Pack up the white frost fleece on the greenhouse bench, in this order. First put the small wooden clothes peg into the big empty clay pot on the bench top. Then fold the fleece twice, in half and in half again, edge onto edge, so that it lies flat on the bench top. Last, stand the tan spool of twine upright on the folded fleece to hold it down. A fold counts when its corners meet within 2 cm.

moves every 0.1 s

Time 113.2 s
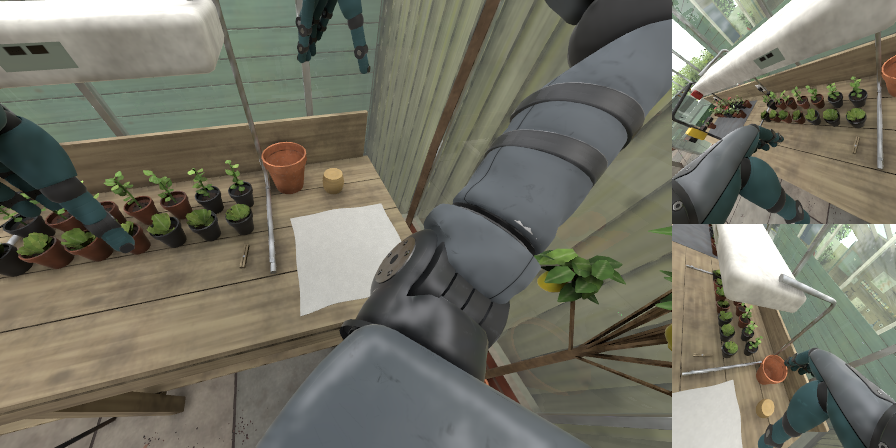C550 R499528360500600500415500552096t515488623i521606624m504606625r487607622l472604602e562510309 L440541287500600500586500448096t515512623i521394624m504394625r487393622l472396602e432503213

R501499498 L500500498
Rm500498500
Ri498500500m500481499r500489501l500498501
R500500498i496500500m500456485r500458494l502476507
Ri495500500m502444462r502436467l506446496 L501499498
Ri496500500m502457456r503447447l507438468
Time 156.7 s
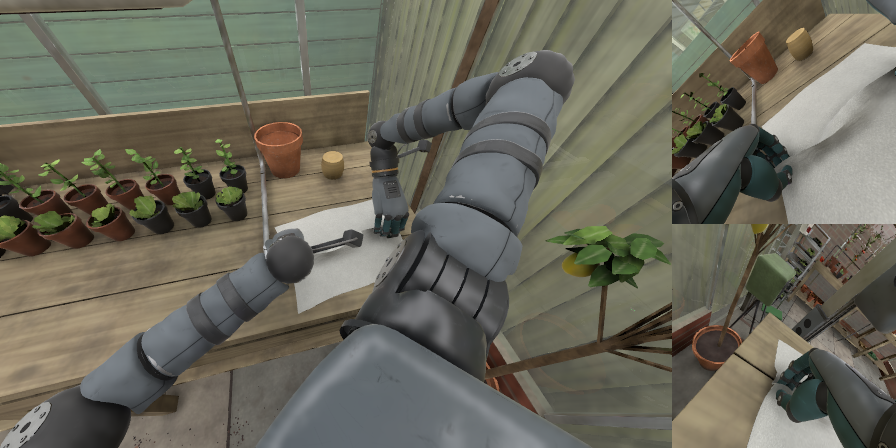C550 R535613341500600500523500403000t515545621i520558624m504559623r488556622l473558609e558527323 L480614315500600501535501406003t517456620i520439624m504437624r488438622l472436609e439573244

Lt500498500i500504499r500502500l500502500
L500504498t500497499i500505499m500502500l500502500
Lt500495498i500506499m500502500r500502500
Lt500494498i500507499
Lt500493498i500507498l500501500
Li500507498m500502500r500501500l500501500
L500504497t500492497i500508498r500501500l500502500
hold
Lr500501500
Lt500492497m500502499r500501500
Li500509497
Lt500491497r500501500l500501500
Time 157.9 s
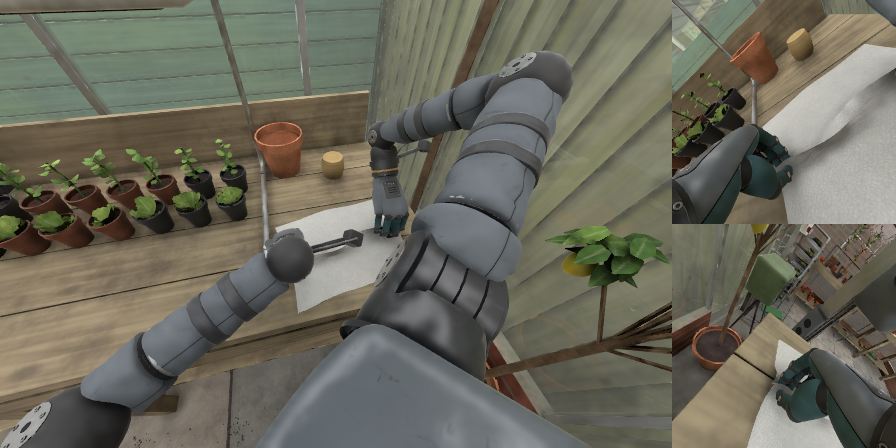C550 R535613341500600500523500403000t515545621i520558624m504559623r488556622l473558609e558527324 L480614316500600502535502406000t517455621i521440625m504442623r488443622l472441609e439573245

Lm500501500
hold
R500499499 L499503498r500501500
R500496499 L499499498
R501491498 L499493498i499510497m500502499
R501483496 L499482497499500500500l500501500e498487504
R502475493499499500500 L499471496499501499500t500491496e495473506
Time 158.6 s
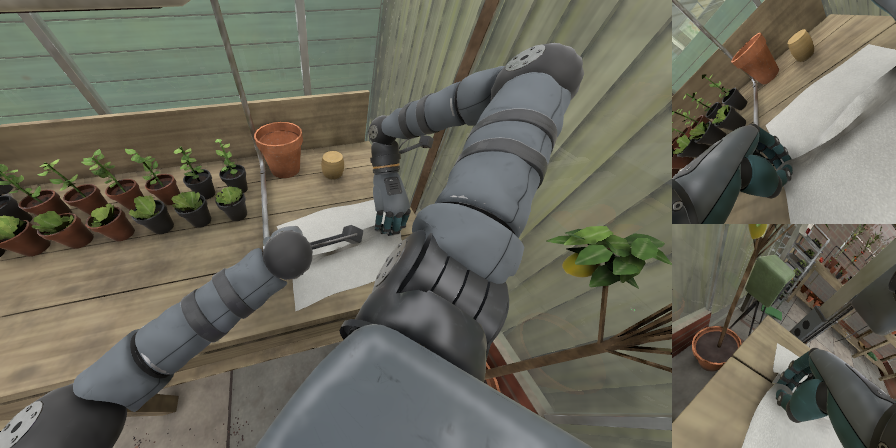C551 R535609341500600500523500403000t515545621i520558624m504559623r488556622l473558609e559524322 L479610315500600500535500406000t516455621i521441625m504443623r488444622l472442609e439570245

R503467489497498499500 L500464493498502499500r500501500e492462505
R503462484495498499500 L499460491496502499500e492457503
R503460480494498498500 L498459489495503499500e494455501
R504461477494498498500e499490494 L498460487495503498500e495453497
R505467472495498499500e504482482 L500466483495503498500i500509497e495457493
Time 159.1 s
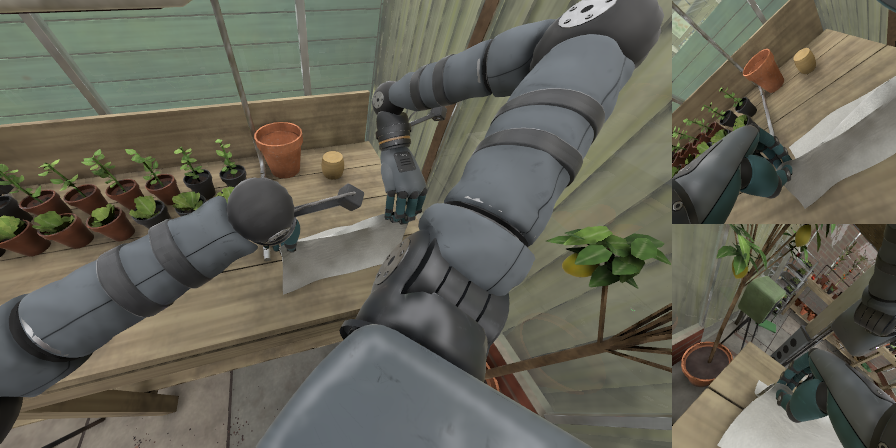C550 R537589332503600491526491404000t515545621i520558624m504558623r488556622l473558609e561514314 L479589310502600493531493405000t516455621i521441625m504443623r488445622l472443609e434546245

R505475466496499499500e509486479 L501474477495503499500e495464489
R505483461496501499500e513493479 L501482471496502499500e492468486
R505489458496502499500e517500478 L502489467497502499500e491471483
R505492457496502499500e519504477 L502492465498502499500e492472481
R505493458496502499500e520507477 L502493465498502499500e494472480
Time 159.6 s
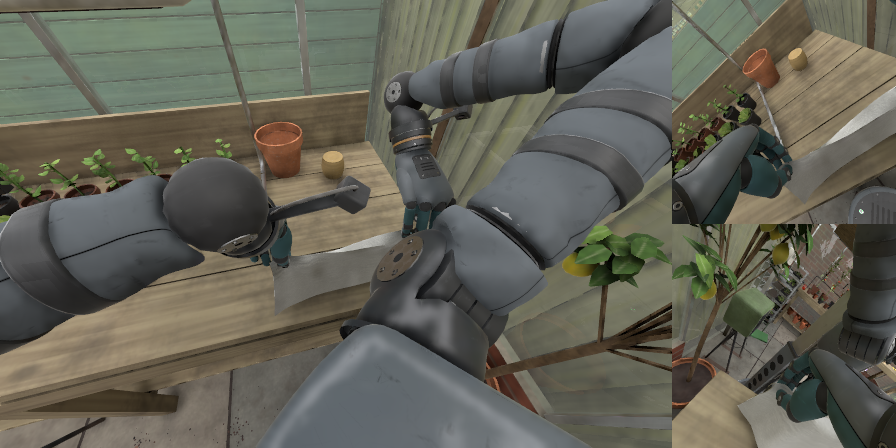C550 R540579311504599484525484405000t515545621i520558624m504558623r488556622l473558609e569510300 L480579295504599487526486405000t517454621i521441625m504443623r488445622l472443609e429528236

R504494460e518508478 L502494468497502499500e497472480
R503495466498501499500e516509481 L501495472497502500500e500474482
R503496475498501500500e510506487 L501496479e501482486
R502497485498501500500 L501498487499501500500e501489492
R501499493 L500499494
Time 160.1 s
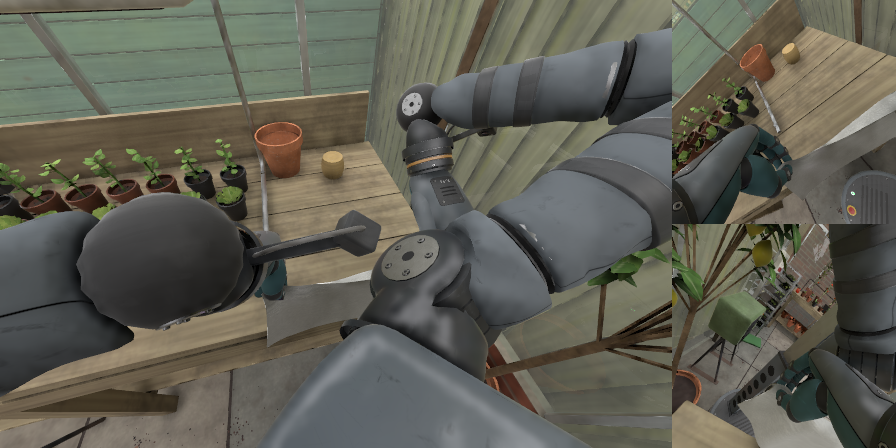C550 R541577295505598480523480405000t515545621i520558624m504558623r488556622l473558609e576513290 L480577282504599483524483404000t517454621i521441625m504443623r488445622l472443609e429516228

hold
hold
hold
hold
hold
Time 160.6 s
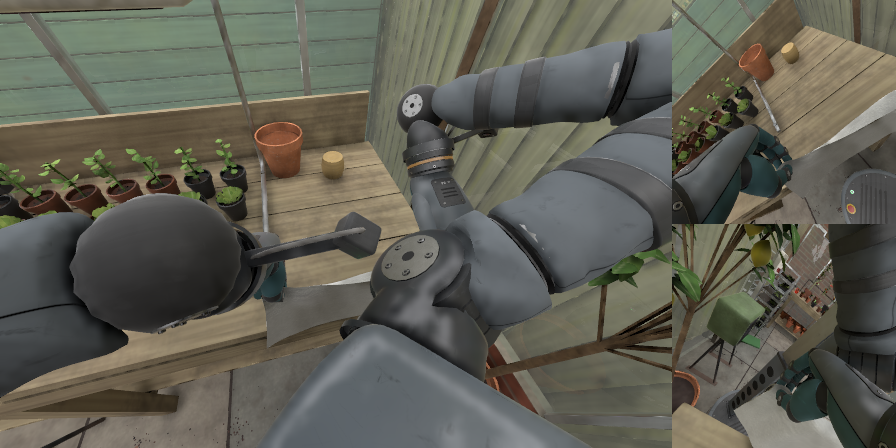C550 R542577295505598480523479405000t515545621i520558624m504558623r488556622l473558609e576513290 L480577282504598483523482404000t517454621i521441625m504443623r488445622l472443609e429516227

hold
hold
hold
hold
hold
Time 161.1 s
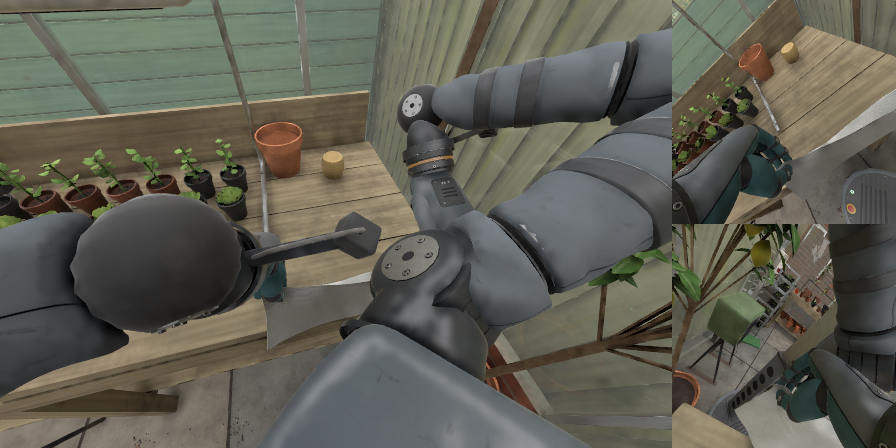C550 R542577295505598480523479405000t515545621i520558624m504558623r488556622l473558609e576513290 L480577282504598483523482404000t517454621i521441625m504443623r488445622l472443609e429516227

hold
hold
hold
hold
hold
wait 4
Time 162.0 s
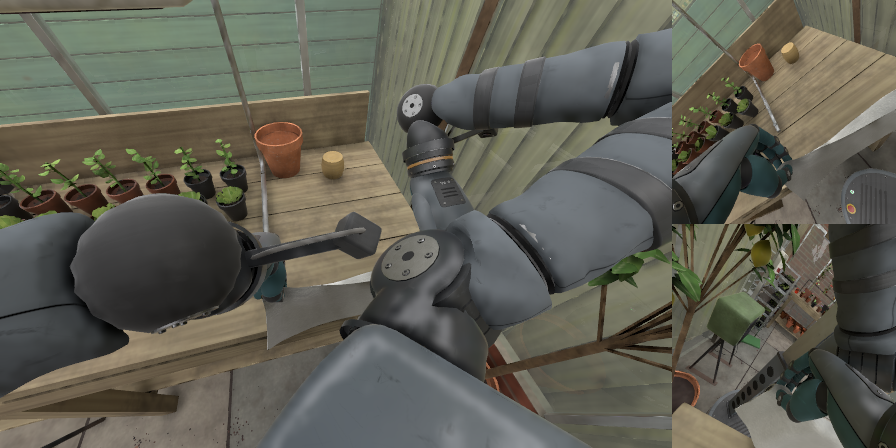C550 R541577295505598480523479405000t515545621i520558624m504558623r488556622l473558609e576513290 L480577282504598483523482404000t517454621i521441625m504443623r488445622l472443609e429516227

R500497499 L500498499
R500495499 L500495500
R500492500e501502500 L500491501
R500489501e503505501 L500489501
R500489502e503506502 L500490501
